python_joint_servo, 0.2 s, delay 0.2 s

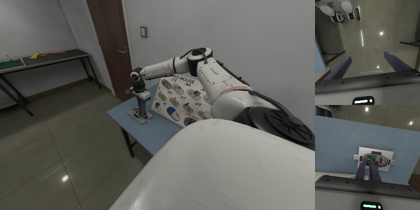R joints 100 55 -120 77 -79 70 -67, 519 -416 65, 1 -1 -100, 100 -8 1, 15. L joints 135 34 -121 58 -57 107 -160, 519 319 420, 0 0 -100, 0 100 0, 128. Torso joints 373. Base. Head -52 40. Camera 122 -67 552, 47 -61 -64, -79 -61 0
right.servo_j([1.745, 0.957, -2.093, 1.336, -1.385, 1.223, -1.173])
right.gripper.move(0.015)
left.servo_j([2.360, 0.586, -2.103, 1.018, -1.003, 1.869, -2.798])
left.gripper.move(0.128)
torso.move(0.373)
base.move(0.000, 0.000, 0.000)
head.move(-0.915, 0.697)

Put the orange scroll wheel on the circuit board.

right.servo_j([1.858, 1.130, -2.137, 1.724, -1.497, 1.250, -0.785])
right.gripper.move(0.045)
